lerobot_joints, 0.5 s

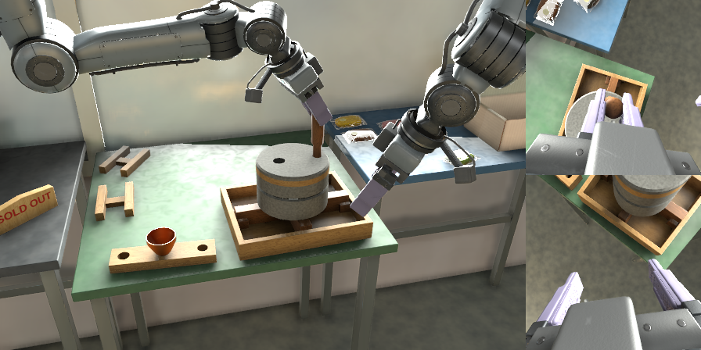R joints -49 72 -79 114 52 -2 11, -100 -298 907, 33 33 -89, 72 -69 1, 94. L joints 14 -5 -90 95 -19 -66 31, 107 -280 960, 8 -53 -85, -99 -13 -1, 23. Torso joints 598. Base. Camera -728 40 1346, 84 -20 -51, -25 -97 -2
{"right_j1.pos": -49.1, "right_j2.pos": 71.7, "right_j3.pos": -79.0, "right_j4.pos": 113.5, "right_j5.pos": 52.1, "right_j6.pos": -2.3, "right_j7.pos": 10.9, "right_grip.pos": 100, "left_j1.pos": 13.8, "left_j2.pos": -4.7, "left_j3.pos": -89.5, "left_j4.pos": 94.8, "left_j5.pos": -19.5, "left_j6.pos": -66.3, "left_j7.pos": 30.8, "left_grip.pos": 25, "t1.pos": 597.7, "forward.pos": 0.0, "left.pos": 0.0, "turn_left.pos": 0.0}

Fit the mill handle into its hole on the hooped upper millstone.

{"right_j1.pos": -49.2, "right_j2.pos": 71.8, "right_j3.pos": -79.1, "right_j4.pos": 113.7, "right_j5.pos": 52.2, "right_j6.pos": -2.3, "right_j7.pos": 10.8, "right_grip.pos": 100, "left_j1.pos": 13.9, "left_j2.pos": -4.8, "left_j3.pos": -89.6, "left_j4.pos": 93.4, "left_j5.pos": -19.5, "left_j6.pos": -66.1, "left_j7.pos": 30.7, "left_grip.pos": 12, "t1.pos": 596.9, "forward.pos": 0.1, "left.pos": 0.0, "turn_left.pos": 0.0}
